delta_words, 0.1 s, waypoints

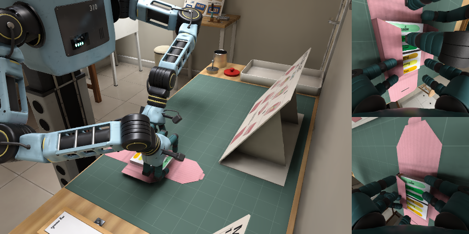R -35 521 569, 26 82 50, -39 57 -73, 48, tips 19 -32 116, 19 32 116, -19 31 115, -19 -32 116. L -99 514 615, -25 85 -47, -39 -53 -75, 47, tips 19 32 116, 19 -31 115, -19 -31 115, -19 32 115. Base. Camera 552, -1 55 84, 100 1 0

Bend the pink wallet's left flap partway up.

R left 1 down 6 near 1 tipaway 1 tipright 1 close 1t500500500i500501499m500527503r500500500 L right 1 down 6 near 1 tipaway 0 open 1t500500500i500499501m500499501r500500500 B500499500
